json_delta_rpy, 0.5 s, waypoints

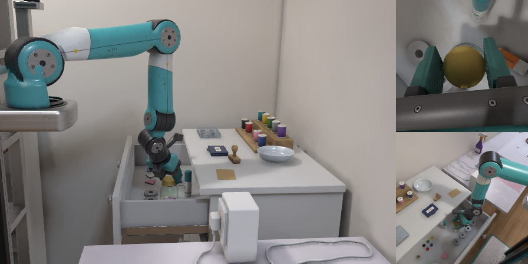R 561 198 762, 33 52 -79, 84 -54 0, 49. Camera 506 -1083 1229, 11 97 -24, 99 -11 2

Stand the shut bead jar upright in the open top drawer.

{"arm": {"position": {"x": 0.0, "y": 0.2, "z": -0.1}, "grip": 0.72}}
